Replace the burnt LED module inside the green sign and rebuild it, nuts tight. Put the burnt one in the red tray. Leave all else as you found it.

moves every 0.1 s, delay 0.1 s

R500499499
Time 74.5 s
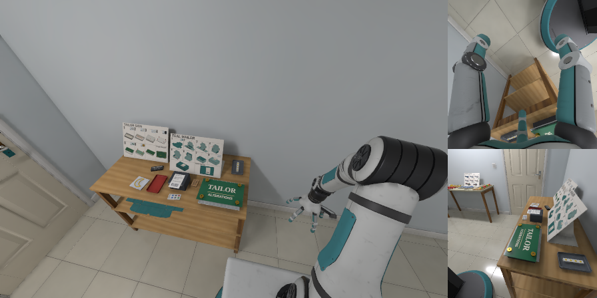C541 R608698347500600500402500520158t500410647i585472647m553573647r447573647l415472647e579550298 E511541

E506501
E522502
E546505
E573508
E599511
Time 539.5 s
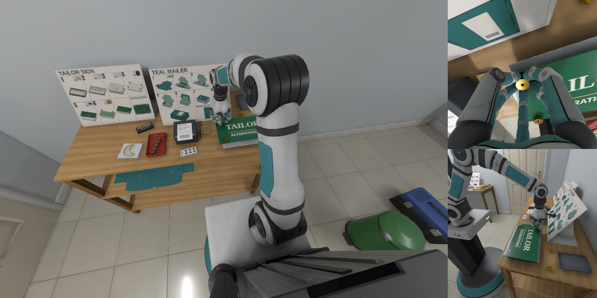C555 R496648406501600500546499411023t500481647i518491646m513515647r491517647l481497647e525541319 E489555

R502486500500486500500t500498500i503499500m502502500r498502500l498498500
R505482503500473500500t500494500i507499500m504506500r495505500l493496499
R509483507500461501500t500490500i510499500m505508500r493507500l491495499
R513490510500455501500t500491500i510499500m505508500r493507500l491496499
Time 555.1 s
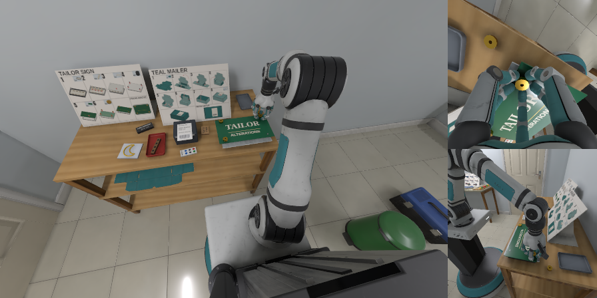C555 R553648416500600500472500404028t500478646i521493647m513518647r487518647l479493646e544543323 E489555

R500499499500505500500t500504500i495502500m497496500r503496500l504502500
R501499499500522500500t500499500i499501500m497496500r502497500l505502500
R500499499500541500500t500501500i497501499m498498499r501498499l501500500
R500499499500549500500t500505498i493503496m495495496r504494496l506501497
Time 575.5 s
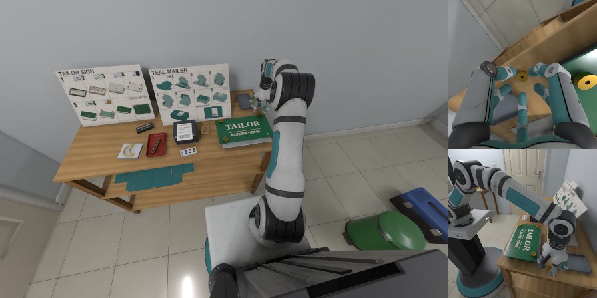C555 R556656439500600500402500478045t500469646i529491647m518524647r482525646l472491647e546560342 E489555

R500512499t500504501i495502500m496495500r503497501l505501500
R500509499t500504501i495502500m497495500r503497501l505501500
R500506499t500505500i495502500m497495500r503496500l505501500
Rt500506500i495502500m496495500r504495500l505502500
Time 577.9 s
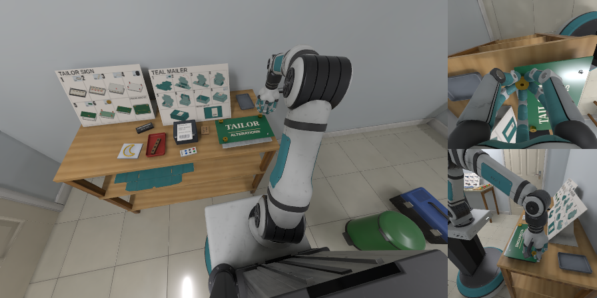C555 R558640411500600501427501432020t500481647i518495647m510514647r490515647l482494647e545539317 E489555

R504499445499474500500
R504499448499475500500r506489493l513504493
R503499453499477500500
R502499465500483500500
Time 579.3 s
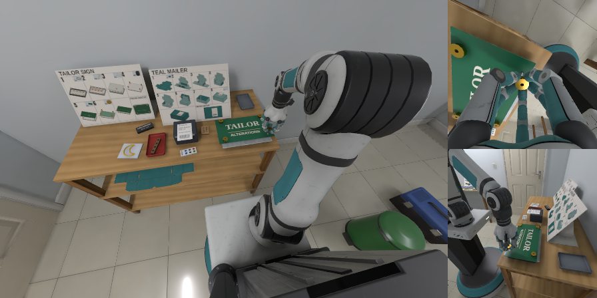C555 R559640383500600500466500406020t500481647i518495647m510514647r490514646l482494647e543529295 E489555

R500514499
R500511499
R500508499
R500506499
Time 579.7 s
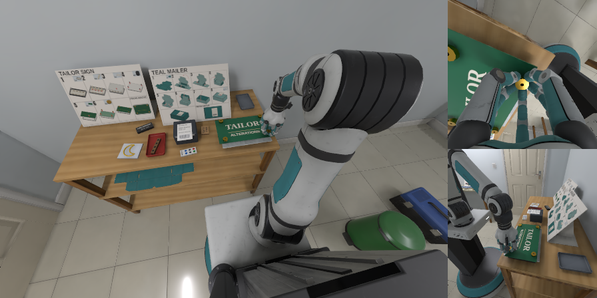C555 R559646383500600500466500406020t500481647i518495647m510514647r490514646l482494647e544530298 E489555

R500503500501501500500
R500500499501505500500i486503493r506490494
R500500499500522500500
R500500499500541500500
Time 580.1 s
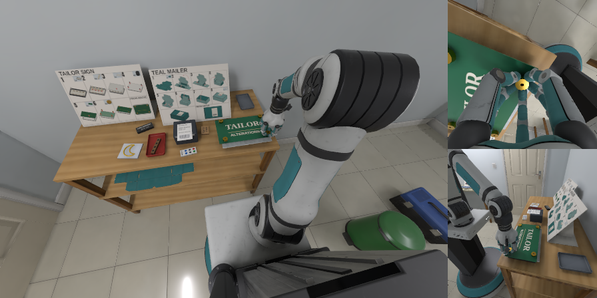C555 R559648383500600501459501409020t500481647i518494647m510514647r490514646l482494647e544530299 E489555

R500500499500550500500
R501500499500551500500
R501500499500551500500
R501500499500551500500
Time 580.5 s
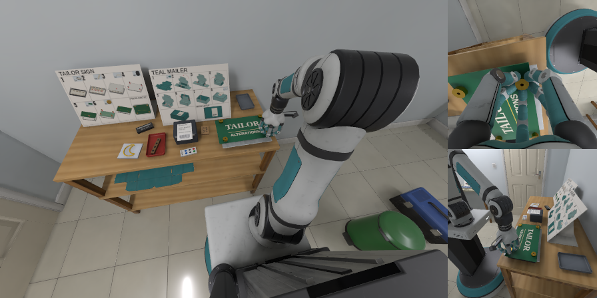C555 R559648383501600500413501451020t500481647i518494647m510514647r490515646l482494647e544530299 E489555

R501500499500551501500
R501500499500551501500
R500500499500552500500
R500500499500552500500i487504493m491487492r505489494
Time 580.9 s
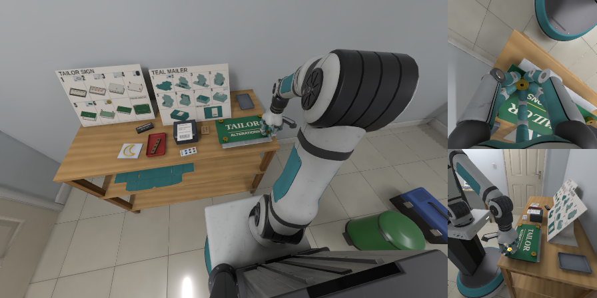C555 R559648384500600500406500534020t500481647i517494647m510514647r490515646l482494647e544531299 E489555

R501500499500551500500
R501500499500552500500
R500500499500553500500
R500500499500554500500
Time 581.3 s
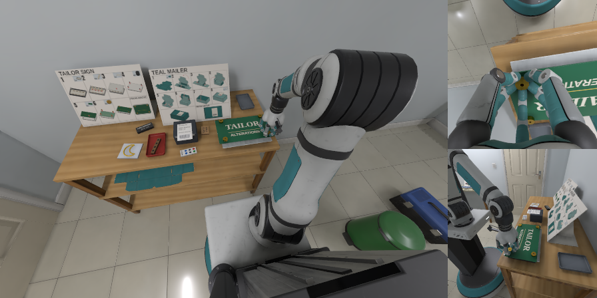C555 R559648384500600500458500591020t500481647i517495647m510514647r490515646l482494647e544531299 E489555

R500500499500554500500
R500500498500553500500
R500500498500553501500
R500500498500554501500
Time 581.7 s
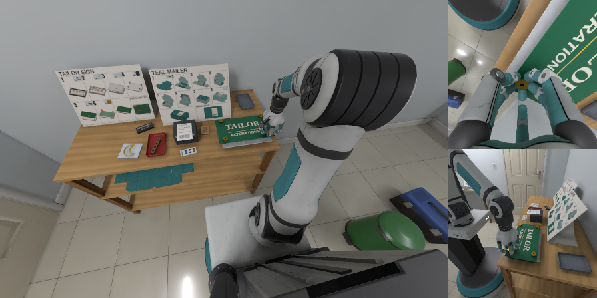C555 R559648384500600499536500593020t500482647i517495647m510514647r490515646l482494647e544531299 E489555

R500500498500554500500
R500500499500553500500
R500500499500552500500
R500500498500552500500
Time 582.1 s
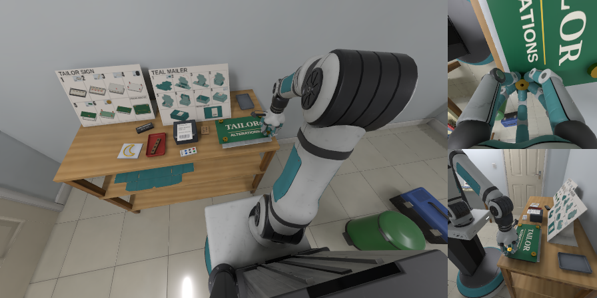C555 R559648384500600500588500548020t500482647i518495647m510514647r490515646l482494647e544531299 E489555

R499500499500551500500
R499500499500551500500
R500500499500551500500
R499500499501551500500
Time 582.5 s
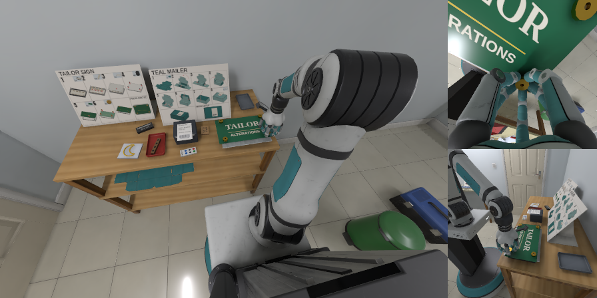C555 R559648384500600500596500473020t500482647i518495647m510514647r490515646l482494647e544531299 E489555

R499500499501551500500
R499500499500551500500
R500500499500551501500
R500500499500551500500
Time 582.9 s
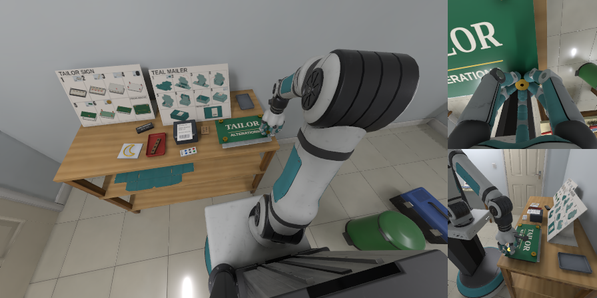C555 R559648384500600500550500414020t500482647i518495647m510514647r490515646l482494647e544531299 E489555

R500500499500538500500
R500500500500518500500
hold
hold
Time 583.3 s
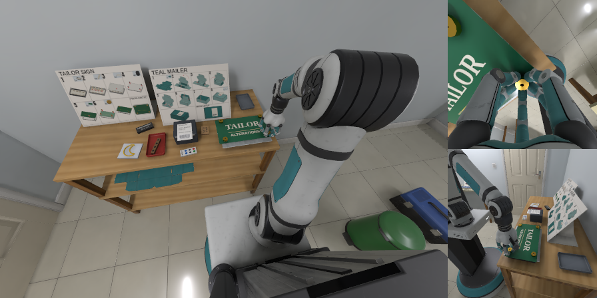C555 R559648384500600500499500400020t500481647i518495647m510514647r490515646l482494647e544531299 E489555

Ri488503494m491488492r505489495l512504494
R500500499500499500500t500505498i494501498m496494497r502495498l506502498
R500501499500498500500t500499500i499500500m500499500r500500499l501500500
Ri501500500m501500500r500501500l499500500
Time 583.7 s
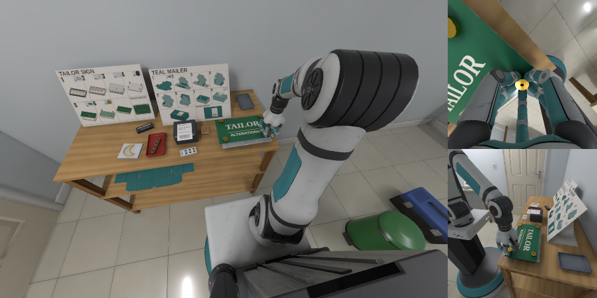C555 R559648383500600500499500400021t500481647i518495647m510514648r490515647l482494647e544531299 E489555

R500501500500495500500m500501500r500501500
R500501500500477500500t500499499i501500499m500501499r499501499l499500499
R500500499500459500500i501499499m501501499r499501499l499500499
R500499499500451501500t500494500i504498499m504504499r496504500l495498500
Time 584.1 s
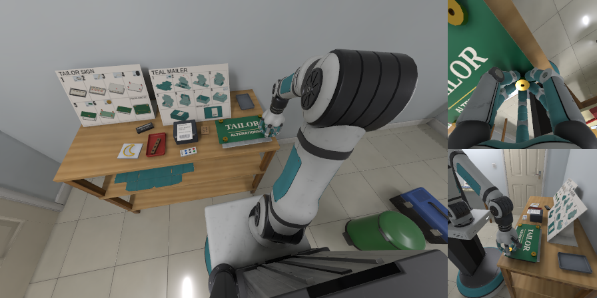C555 R559648383500600500532500405025t500479646i520494647m511517647r489516646l481494646e544531299 E489555

R501499500500449501500t500494500i505498500m506506499r496505501
R501499500500449500500t500496500i505498500m504505499
R500499499501449500500i502499500m502502500
R500499499501449500500l499500500
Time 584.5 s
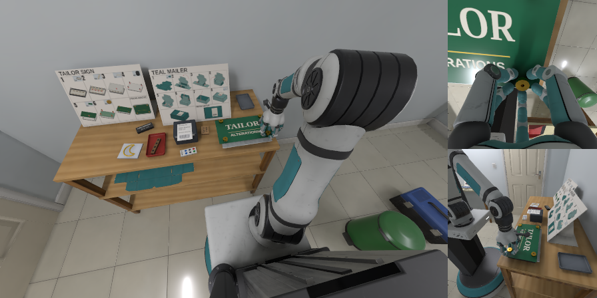C555 R559648384500600500589500454037t500474646i525492646m516522646r485521647l476492647e544531299 E489555

R501499499500449500500
R501500499500448500500
R501500499500447500500
R500499499500447500500
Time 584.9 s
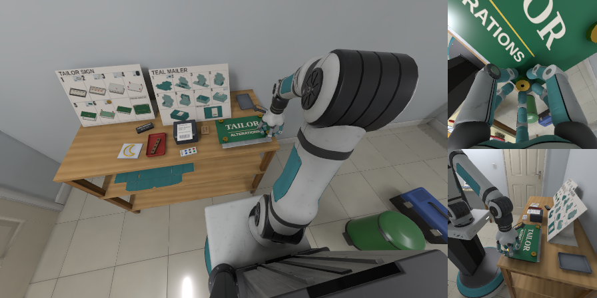C555 R559648383500600500595500530037t500474646i525492646m516521647r485521647l476492647e544531299 E489555

R500499500500447500500
R500499500500447500500
R501499499500446500500
R501499499500446500500
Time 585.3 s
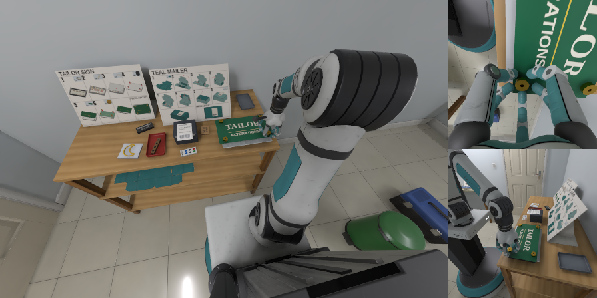C555 R559648384500600500545500589037t500474646i525492646m516521647r485521647l476492647e544531299 E489555

R500500499500447500500
R500500499500447500500
R500499499500447500500
R501499499500446500500
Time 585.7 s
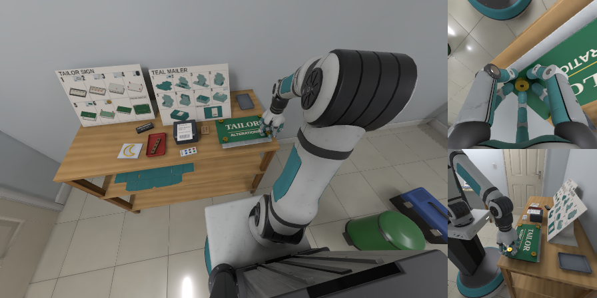C555 R559648383500600500476500597037t500474646i525492646m516521647r485521647l476492647e544531299 E489555

R501499499500446500500
R500499499500447500500
R500499500500447500500
R500499500500448500500
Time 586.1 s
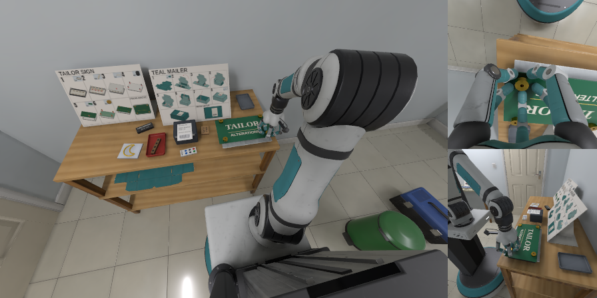C555 R559648383500600499414500550037t500474646i525492646m516521647r485521647l476492647e544531299 E489555

R501500499501449500500
R501500499501449500500
R501499499500449500500
R500499499500449500500
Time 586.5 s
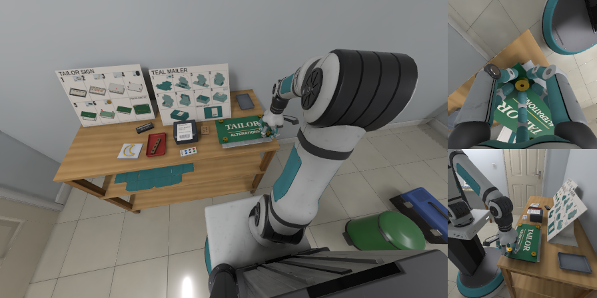C555 R559648384500600500403500475037t500474646i525492646m516521647r485521647l476492647e544531299 E489555

R500499499500449500500
R500499499500449500500
R501499499501451500500
R501500499501466500500
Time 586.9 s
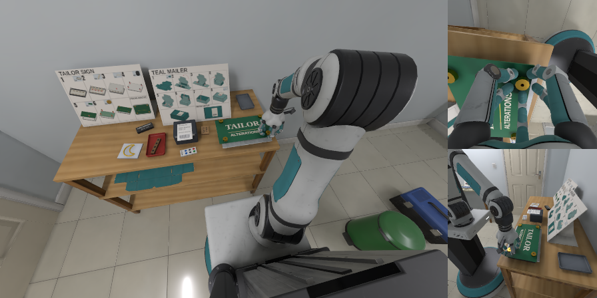C555 R559648384500600500447500415037t500474646i525492646m516521647r485521647l476492647e544531299 E489555

hold
R500499499
R500499499500500500500
Rt500501500m499499500r501498500l502501500
Rt500504500i496501500m497496500r503496500l505502500
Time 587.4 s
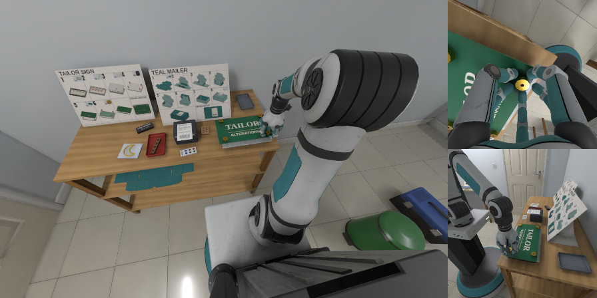C555 R559648383500600500466500406036t500474646i525492646m516521647r485521647l476492647e544531299 E489555

R501498499500501500500t500504500r503495500l506502500
R500498499500502500500t500505500i496501500m497496499r504495499l506502499
R500498499500502500500t500505500i496501500m497496499r504495499l506502499
R500499499500502500500t500504500i496501500m497496500r503495500l506502500
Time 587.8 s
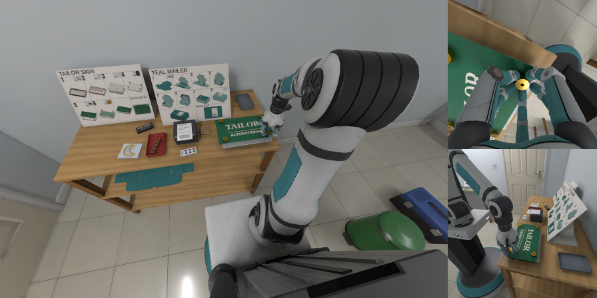C555 R559648383500600500464500407025t500479647i521493646m512517646r489515646l482494647e544530299 E489555

R501499499500503500500t500499500i495501500r503496500l501500500
R501499499500519500500t500502499i498501499m499499499r501498499l503501498
R501500499500540500500t500506497i494502496m497496496r504495495l508502495
R501500499500551501500t500510496i490504494m494493494r506491493l513503493
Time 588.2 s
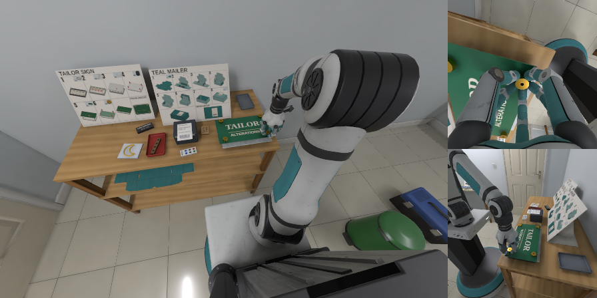C555 R559648383500600500438500422022t500480647i519493647m511515646r490515647l482495647e544530299 E489555

R501499499500553501500t500510496i489505494m493491495r507489493l515503493
R501499499500553500500t500509496l514503493
R500499499500553500500m494492495
R500499498500553500500l514502493
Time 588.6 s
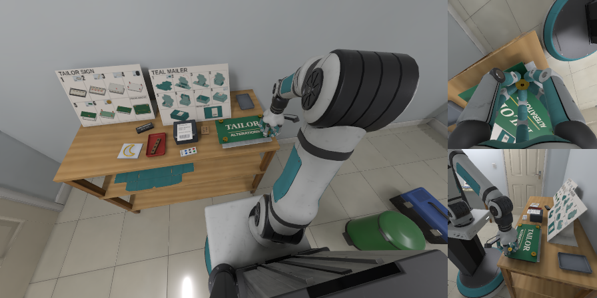C555 R559648384500600501401500490020t500481647i518494646m510515646r490514646l483496647e544530299 E489555

R500499498499554500500
R500499498499554500500
R500499498500553500500
R500499498500553500500
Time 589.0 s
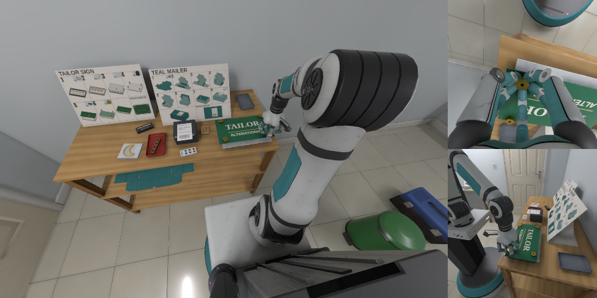C555 R559648383500600500418500557020t500481647i518494646m510515646r490514646l482496647e544531299 E489555

R500499498500554501500
R500499498500554501500
R500499498500553500500
R500499498500553500500
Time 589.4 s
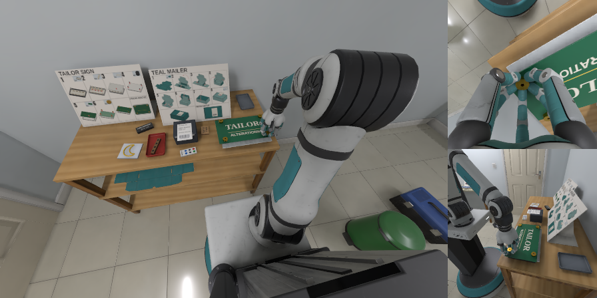C555 R559648383500600500494500600021t500482646i518494646m510515646r490515646l483496647e544531299 E489555

R499499498500553500500i491504495m495491495r506488493l515501492
R499499499500554501500
R499499499500554501500
R499499499500553500500
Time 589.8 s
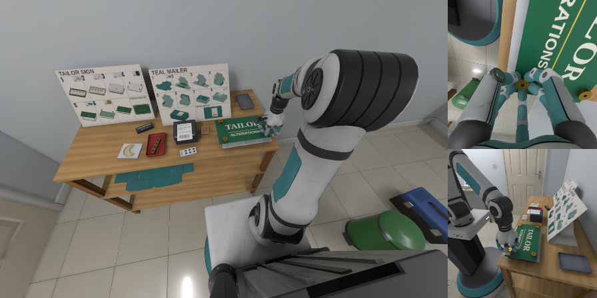C555 R559648383500600500560500580021t500482646i518495646m510515646r490514646l483495647e544531299 E489555

R499499499500553500500
R499499499500554500500
R500499499500554500500
R500499499501553500500
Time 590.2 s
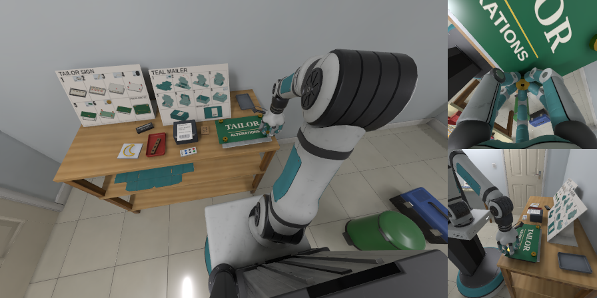C555 R559648383500600499600500502020t500482646i518494646m511515646r490514646l483495647e544531299 E489555

R500499499501553500500
R500499499500553500500
R500499499500553500500
R500499499500554500500
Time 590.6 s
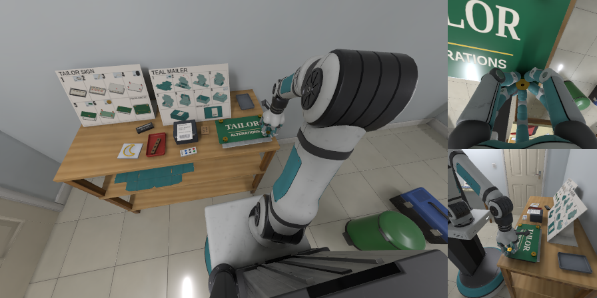C555 R559648383500600500571500430020t500481647i519494646m511515646r490514646l483495647e544531299 E489555

R500499499500554500500
R500499499500553500500
R500499499500543500500
R500499499500523500500
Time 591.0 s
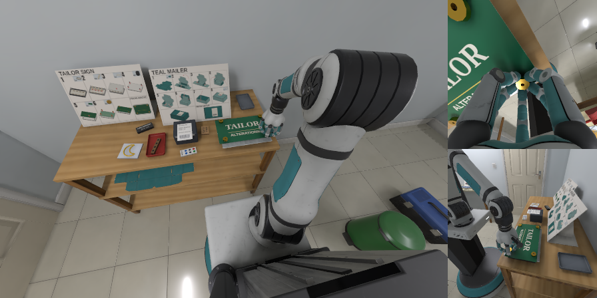C555 R559648383500600500511500401020t500481647i519494646m511515646r490514646l483495647e544531299 E489555

hold
Rt499506497i494503497m497494497r504492496l510501495
hold
Rt500503498i496502498m498497498r502496497l506500497
R501499499500499500500t500501500i499500500m499500500r500499500l501500500
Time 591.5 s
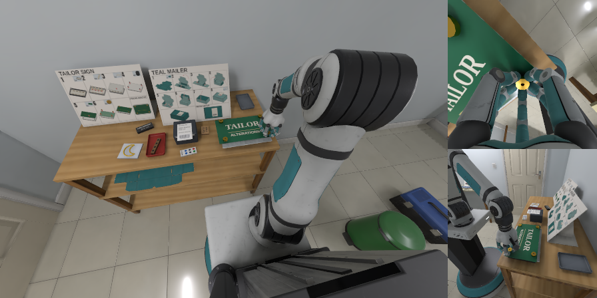C555 R559648383500600500499500400021t500481647i519494646m511515646r490514646l483495647e544531299 E489555

R501499499500498500500t500500499i500500499m500501500r500501500l499500500
Rt500499500i501500500
R500500499501489500500m501501500r500501500
R500500499501469500500t500499500i501500500r499501500l500500499
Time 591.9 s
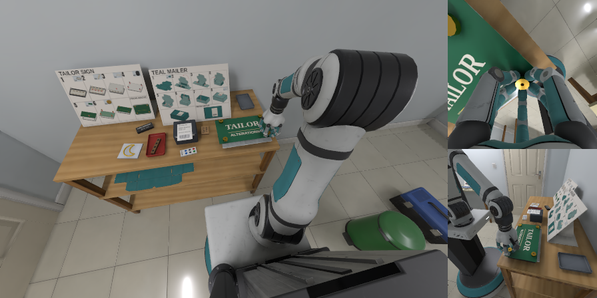C555 R559648383500600500503500400024t500479647i520493646m511516646r489515647l481495647e544531299 E489555

R501499499500455500500t500496500i504499500m503504500r497504500l496499500
R501499500500450500500t500495500i506498500m504505500r496505500l493498500
R500499500500449500500i505498500m503504500l494498500
R500499499500449500500i502499500m502502500l497498500
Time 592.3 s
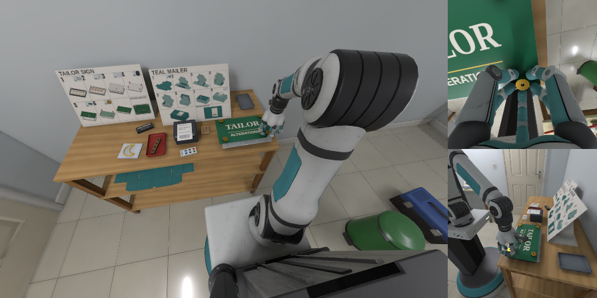C555 R559648384500600500571500429034t500474647i525492646m515521646r486520647l476493647e544531299 E489555

R501499499500449500500
R501499499500449500500i499500500
R500500499500449500500
R500500499500449500500
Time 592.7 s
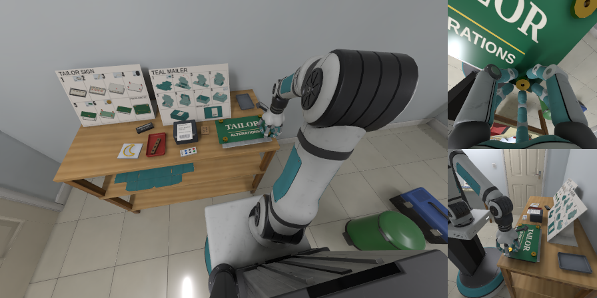C555 R559648383500600500600500498036t500474647i525492646m515521646r485521647l476492647e544531299 E489555

R501499499500449500500
R501499499500449500500
R500499499500449500500
R500499500500449500500
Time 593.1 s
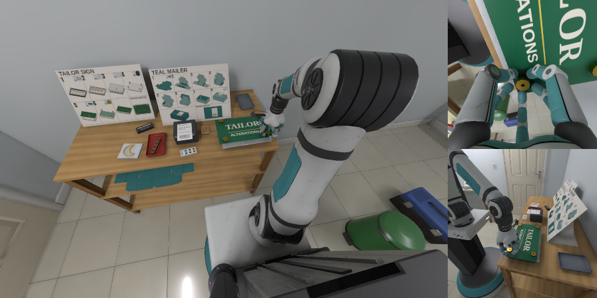C555 R559648383500600500579500561036t500474647i525492646m515521646r485521647l476492647e544531299 E489555

R500499500500449500500
R501500499500449500500
R501500499500449500500
R501499499500449500500
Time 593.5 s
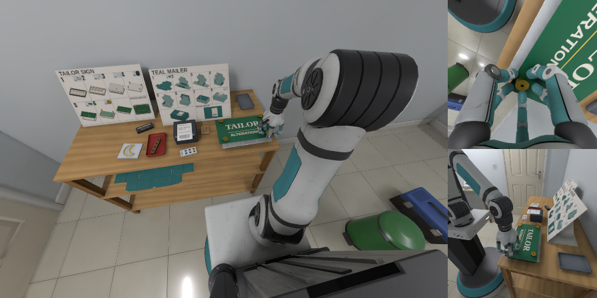C555 R559648383500600500514500599036t500474647i525492646m515521646r485521647l476492647e544531299 E489555

R500499499500449500500
R500499499500449500500
R500499499500449500500
R501499499500449500500
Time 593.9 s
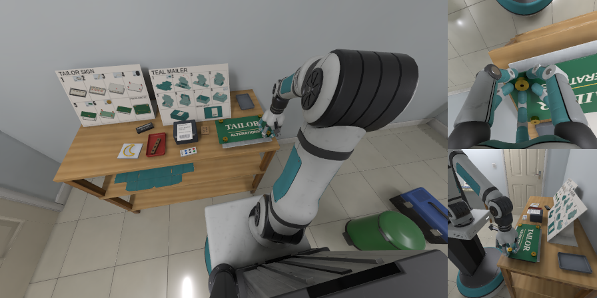C555 R559648383500600500441500581036t500474647i525492646m515521646r485521647l476492647e544531299 E489555

R501499499500449500500
R500499500500449500500
R500500500500449500500
R500500499500449500500
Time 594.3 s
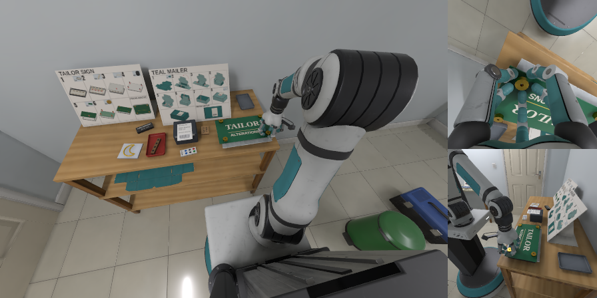C555 R559648384500600500402500517036t500474647i525492646m515521646r485521647l476492647e544531299 E489555

R501499499501449500500
R501499499501449500500
R500499499500449500500
R500499499500449500500
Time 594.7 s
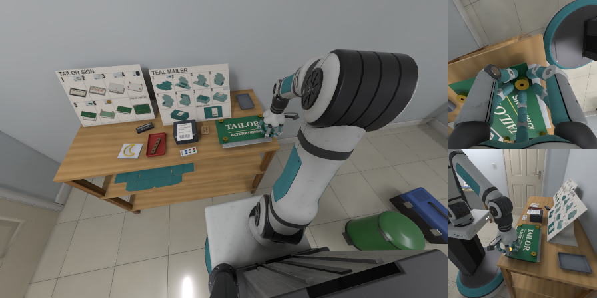C555 R559648383500600500417500444036t500474647i525492646m515521646r485521647l476492647e544531299 E489555

R500499499500449500500
R501499499500462500500
R501499499500483500500
hold
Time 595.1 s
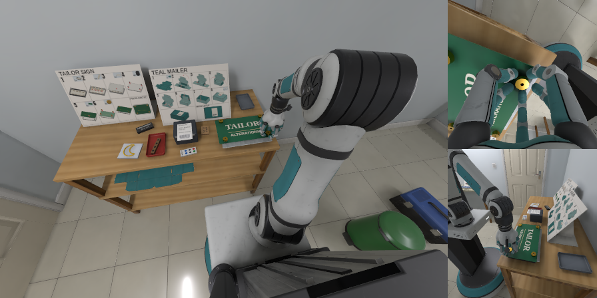C555 R559648383500600499466499406036t500474647i525492646m515521646r485521647l476492647e544531299 E489555

hold
R500500500501501500500t500503500i499501501m499499501r502498500l502501500
Rt500506500i496501501m498497501r503496500l505502500
R500499499500502500500i495502500m497496500r503496500
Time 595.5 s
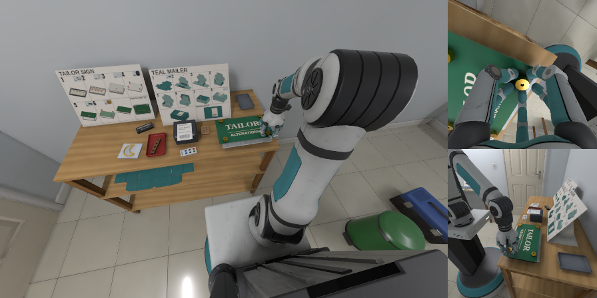C555 R559648384500600500466500406032t500477647i524492647m515521647r486519647l477493647e544531299 E489555

R500499499500502500500t500506500i494502500m497495500r503495500l505502500
R501499499501502500500t500506500i494502500m497495500r503495500l505502500
R501499499501505500500t500500499i494502500m497496500r503495500l505502500
R500500499500522500500i499500499m496495499r501499499l506502499
